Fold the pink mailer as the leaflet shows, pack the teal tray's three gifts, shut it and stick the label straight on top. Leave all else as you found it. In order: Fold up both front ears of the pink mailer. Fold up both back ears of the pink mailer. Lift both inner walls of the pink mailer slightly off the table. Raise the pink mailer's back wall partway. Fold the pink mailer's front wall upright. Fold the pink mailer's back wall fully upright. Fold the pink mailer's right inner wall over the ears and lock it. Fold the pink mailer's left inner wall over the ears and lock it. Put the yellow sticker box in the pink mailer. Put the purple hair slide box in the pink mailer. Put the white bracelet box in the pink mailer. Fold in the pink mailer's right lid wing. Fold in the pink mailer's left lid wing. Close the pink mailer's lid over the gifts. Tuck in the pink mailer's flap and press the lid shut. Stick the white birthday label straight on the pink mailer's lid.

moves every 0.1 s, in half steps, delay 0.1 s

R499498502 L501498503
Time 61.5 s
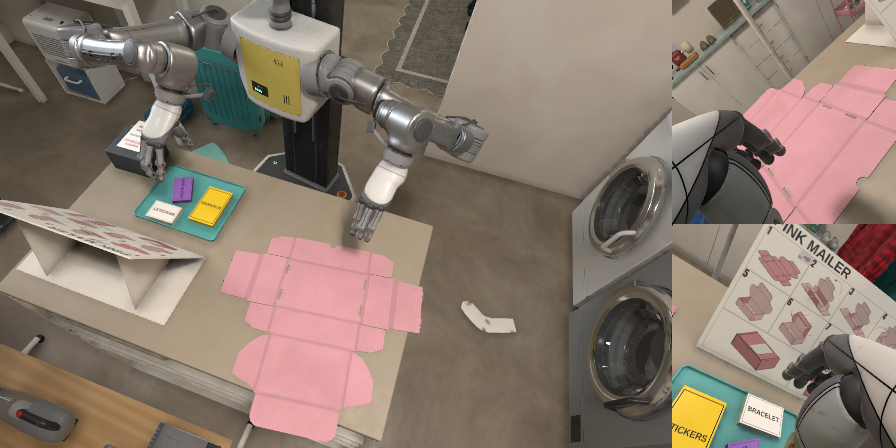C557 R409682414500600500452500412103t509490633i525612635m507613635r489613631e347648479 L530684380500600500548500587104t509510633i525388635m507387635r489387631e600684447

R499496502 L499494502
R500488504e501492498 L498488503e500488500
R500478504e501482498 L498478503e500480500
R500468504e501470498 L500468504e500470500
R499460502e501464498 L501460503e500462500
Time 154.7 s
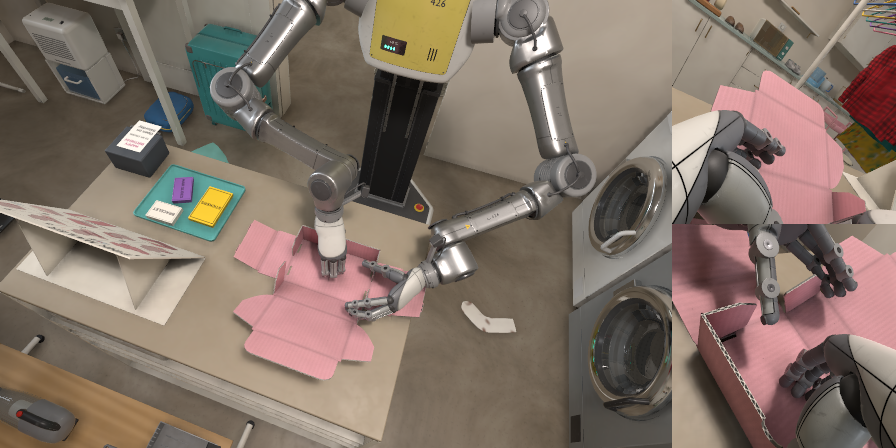C557 R511715370497596527511527404081t511502634i525600635m506599635r489600631e447653445 L526701344409530530532502595104t509510633i525387635m507387635r490386631e649672406

L506490539r499502501
Ri499497501m500500501 L506496539
Rt501503500i498496501 L507500538r498503501
L505504537r498504502
Ri498495501 L503508535r497504502
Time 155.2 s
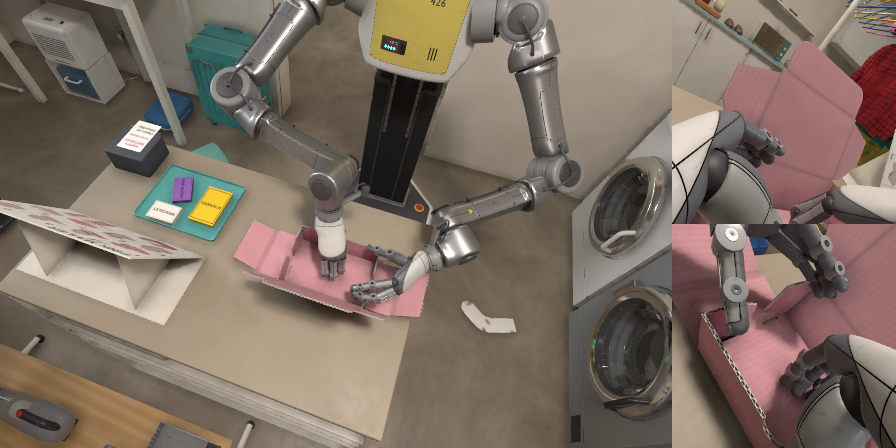C557 R511715370497596527511527404081t511503634i525601635m506599635r489600631e447653445 L528699353409530529531503595104t509510633i525387635m507387636r490384630e653681417

L503510533r497505502
L503514528502502501500
Ri498494501 L500520522490502505500r496505501
L500526514475500510500
L498530511468500513500
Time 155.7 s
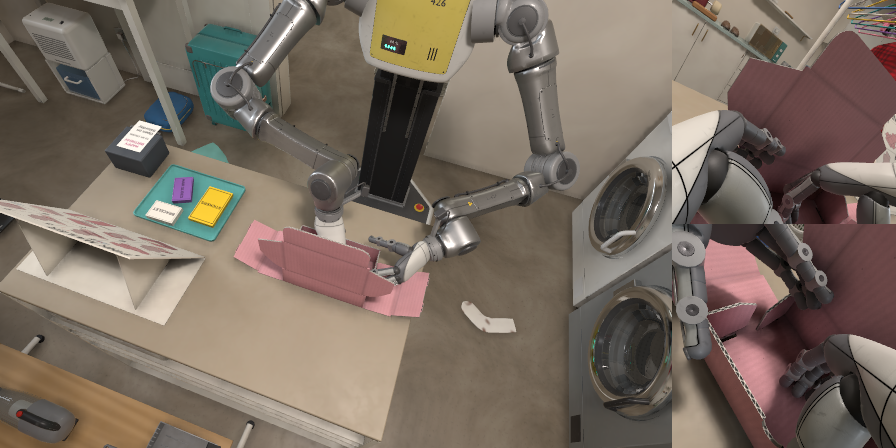C557 R511715370497596527511527404080t511503634i525601635m506599636r489600631e447654445 L530701359409530527532510594104t509510633i525387635m507387635r490386631e654685422

Rt500502500 L497532508469500511500t500497501i500503501m500502500r497504501
Ri498493500m501500500 L496526502482500505500t500496501i500502501m500501500r498505501
L496520500t500490502i500505501m500502500r498504501
L497516498t500484503i500507502m500504500r497507501
Ri498492501 L497516498t500479503i500509502m500506501
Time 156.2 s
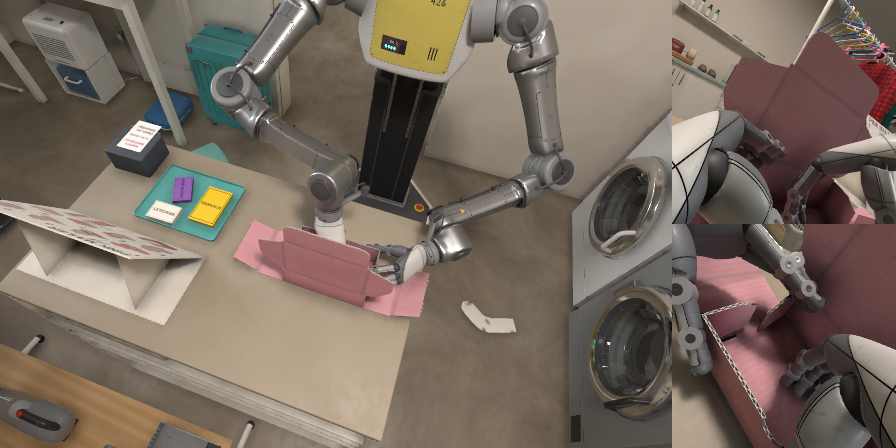C557 R511715370497596527511527404080t511504634i525601635m506599635r489600631e447654445 L530706360406528521530531590097t510504634i525394637m507389635r493387630e654685422

Rt500499500m501501501 Lt500484502i500504501m499504501
Lt499488501r495506502
Rm501500501 Lt499492501i500498500r495507502
Rt500499500i499492501 Lt499494500i500497499m499500499
R495522511 Lt499495500i500497499
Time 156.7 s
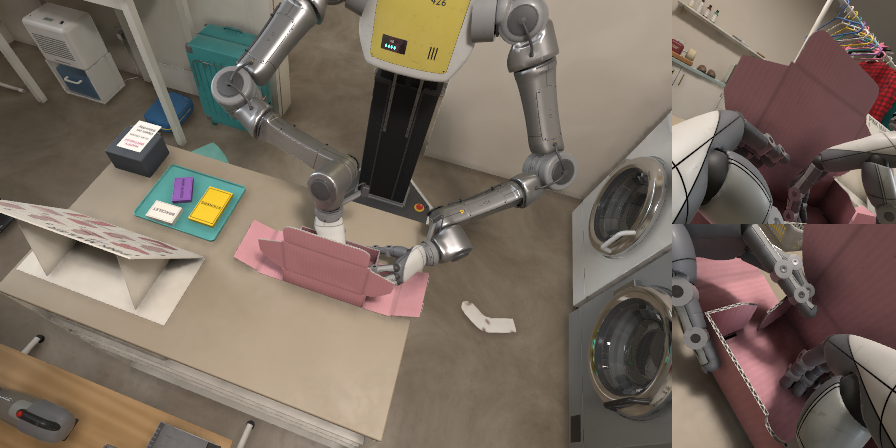C557 R511715370497596527511527404079t511504634i524599635m507599635r489600631e447654444 L530706360407529521530531590088t510500635i525399638m508393636r494387630e653684421

R496514507 Lt499495501i500496499m499499500
R497506505i499494501 Lt499497500i500494498m499498500
R498494506 Lt499499500i500493498m499497500
R498478511i501505500 Lt499498500
R490448512i501506499 Lt499498501i501494499
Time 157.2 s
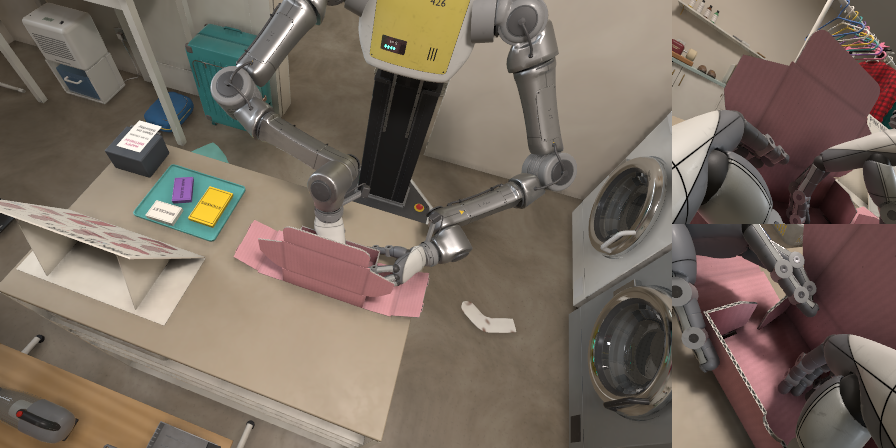C557 R511714371496595531510531405077t511503634i524593636m507600636r489600631e447652444 L529706359407529521530532590092t510503634i524399638m508391636r494388630e653685422

R474420514500500500500t500501500i501502499m499499500r500498500 Lt499498501i501494499
R451418521496498500500t501505500i501496499m499495499r500495500 Lt500497501
R432432525492496497500t501508500i500492500m499492499r500491500 L499510502507502500500t500491501i500501500m499501500
R428456523488488492500t502510500i500490500m500490500r500490500e432470558 Lt500485502i499504501m499503500
R434476517483480489500t502510500i500489500m500490500r500489500 Lt500485502i500504501
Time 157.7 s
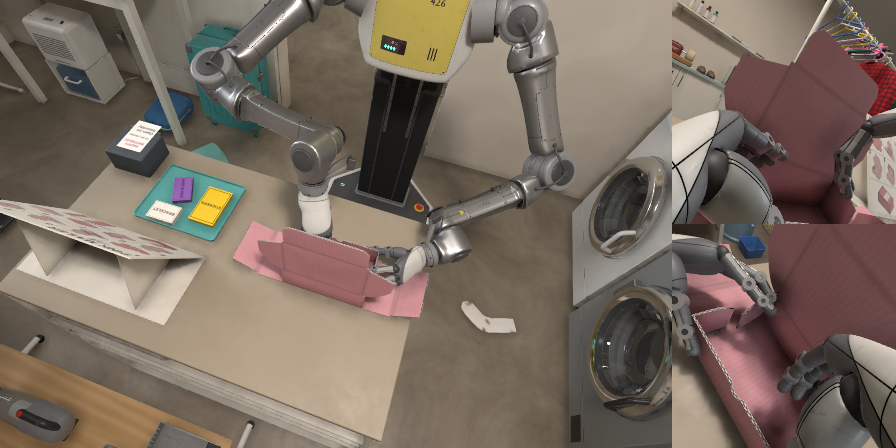C557 R498696376497597524515525404064t512511634i525589635m506592635r489592631e433643452 L529706359407528521530532590090t510501635i525398638m508391635r494388629e654684421

R445492512481474488500t502510500i500489500m500489500r500489500 L499510502t499489501i500501500
R451500509480472487500t502510500i500495500m500489500r500489500 Lt499492500i500499499
R456506510480472487500t501508500i500495500m500495500r500495500 Lt499495500i500497499m499500500
R456506510481474488500t500502500i500497500m500495500r500496500 Lt499497500i500494498
R456506510481474488500t500502500i500497500 Lt499499500i501492498m499499500
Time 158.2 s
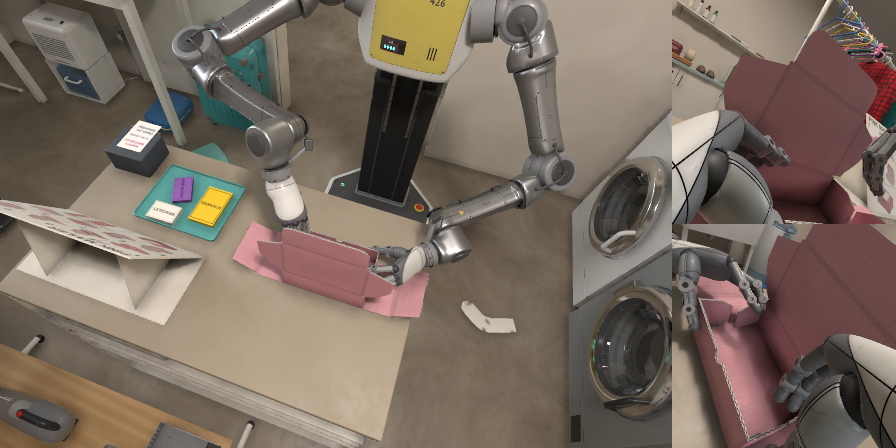C557 R485696378504600507540505408039t514523634i525578635m506579635r489579631e422642469 L529706360407529521530532590087t510500635i524401638m508392635r494387629e654684421

R455504507480472487500t500505499i500497499 Lt499501500i501491498m499498500
R455504507480472487500t500500501i500499500 Lt499501500
R454504509480474487500t500502500i500499500m500499500 Lt499501500i500493498
R454504509480474487500t500499500i500501500m501500500 Lt500499500
R454506509481472488500i500501500m501500500 Lt500495500i500499499m499500500
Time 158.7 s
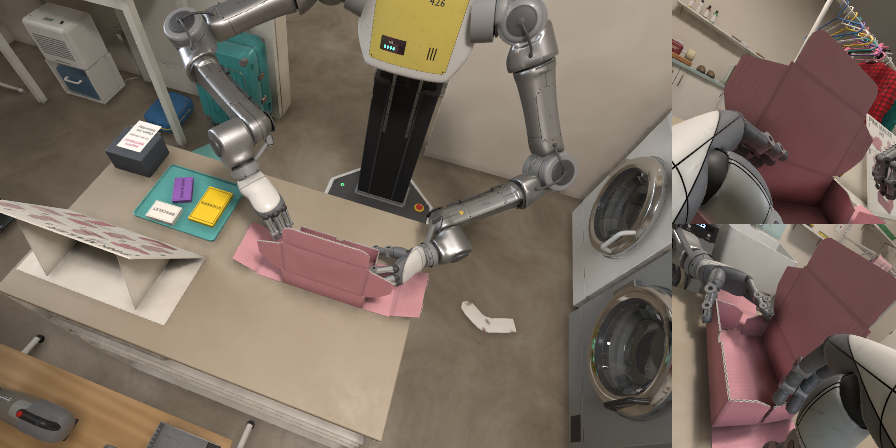C557 R474697379516598491561483422034t514525634i525576635m507576635r489577631e415638482 L529706359407528521530532590096t510505634i524395637m508391635r494387629e654684421

R454506506480472490500m500501500 Lt500494501i500499500
R456504505480472490500m499500500 Lt500495501
R455504507481472488500 Lt500497501r494508502
R457504508480472487500 Lt500498500i500497499
R458506506480472487500e514542500 Lt500498500
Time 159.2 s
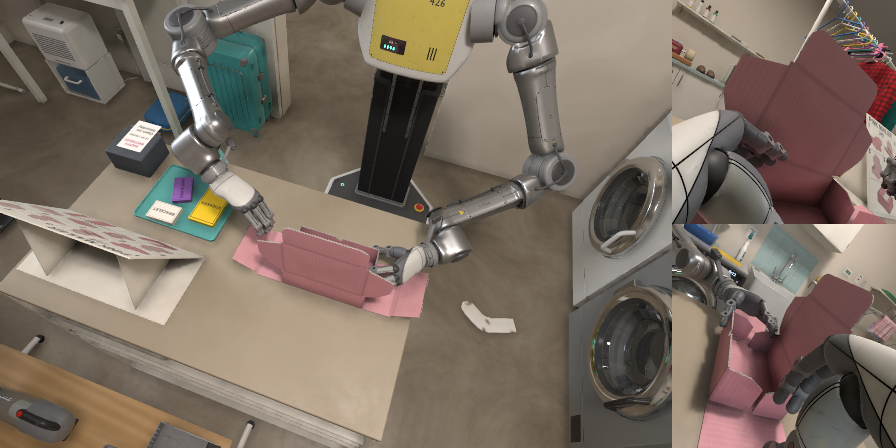C557 R462698380530593479574463444035t514525634i525577635m506576635r489577631e415643487 L529706360407529521530532590095t510504634i524394637m508391635r494388629e654684421

R458506506481472488500 Lt500497500
R456504505481472488500 Lt500498501
R455506507480472490500 Lt500499501
R456506505480472490500 Lt500499500
R461506506483472489500 Lt500496501
